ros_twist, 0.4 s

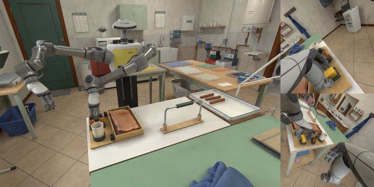R 601 -504 967, 0 0 -100, 70 71 0, 42, tips 14 22 134, 25 80 136, 7 80 136, -11 80 132. L 576 -273 847, 3 -1 -100, -99 -12 -3, 39, tips 14 -23 134, 24 -78 136, 6 -77 135, -12 -78 131. Base. Camera 1399 -105 1344, -90 15 -41, 18 98 -3

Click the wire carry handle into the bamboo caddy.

right_twist: {linear: {x: 0.000, y: 0.000, z: 0.000}, angular: {x: 0.00, y: 0.00, z: 0.00}}
right_gripper: {position: 0.042}
right_thumb: {thumb_x: 0.000, thumb_y: 0.000, thumb_z: 0.000}
right_index: {index_x: 0.000, index_y: 0.000, index_z: 0.000}
right_middle: {middle_x: 0.000, middle_y: 0.000, middle_z: 0.000}
right_ring: {ring_x: 0.000, ring_y: 0.000, ring_z: 0.000}
left_twist: {linear: {x: 0.001, y: 0.000, z: 0.049}, angular: {x: 0.00, y: 0.00, z: 0.00}}
left_gripper: {position: 0.038}
left_thumb: {thumb_x: 0.000, thumb_y: 0.000, thumb_z: 0.000}
left_index: {index_x: 0.000, index_y: 0.000, index_z: 0.000}
left_middle: {middle_x: 0.000, middle_y: 0.000, middle_z: 0.000}
left_ring: {ring_x: 0.000, ring_y: 0.000, ring_z: 0.000}
cmd_vel: {linear: {x: 0.000, y: 0.000}, angular: {z: 0.000}}
